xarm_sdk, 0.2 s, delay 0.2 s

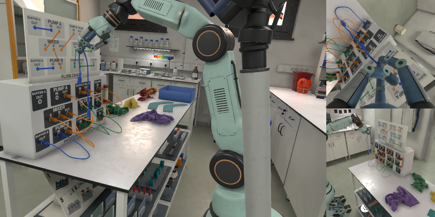R 547 -37 435, 65 19 -74, 71 20 67, 11, tips 0 28 102, 4 0 143, -8 4 146. Base. Camera 25 657 455, 26 -93 -25, -95 -29 8
arm.set_servo_cartesian([547.0, -36.6, 435.2, 137.7, -0.4, 106.1])
arm.set_gripper_position(68)
arm.move_thumb(0.0, 28.5, 101.9)
arm.move_index(4.1, 0.2, 143.4)
arm.move_middle(-7.8, 3.5, 145.9)
base.move(0.0, 0.0, 0.0)

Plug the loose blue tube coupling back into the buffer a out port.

arm.set_servo_cartesian([526.4, -61.2, 436.9, 137.0, -0.4, 106.1])
arm.set_gripper_position(0)
arm.move_index(2.2, 1.4, 143.4)
arm.move_middle(-2.1, 0.9, 143.1)
base.move(-0.2, 0.1, 0.0)
